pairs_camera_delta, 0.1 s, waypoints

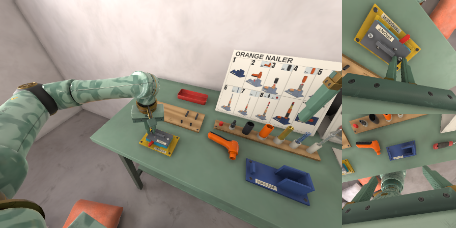R 321 18 228, 0 73 68, 92 27 -29, 110. L -82 67 516, -1 73 69, -100 5 -6, 12. Base. Head 24 43. Camera 449, 0 -73 -69

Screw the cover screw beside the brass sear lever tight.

R: position x=-1 y=+1 z=+0 rotation rx=+0.5 ry=-0.1 rz=+0.1 | L: position x=-2 y=+0 z=-1 rotation rx=+0.2 ry=-19.2 rz=-18.1 | base forward=-1 left=+0 turn_left=+0.0 | head pan=-0.4 tilt=-0.2
